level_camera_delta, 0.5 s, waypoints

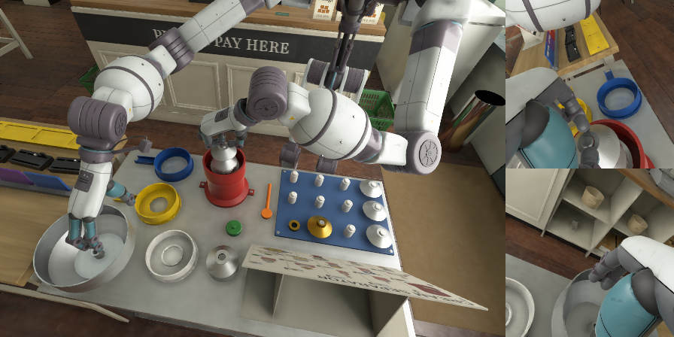R -326 555 284, 0 100 0, -34 0 -94, 107, tips 21 -6 153, 30 121 154, 6 121 155. L -71 507 502, 2 99 15, 100 -1 -4, 12, tips 24 -35 133, 26 -79 136, 9 -55 83. Camera 712, 2 77 64, 100 -3 0

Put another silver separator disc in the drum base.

R500500500500500500499t500500500i500500500m500500500 L500537499500500500497t500498499i500504498m500500500
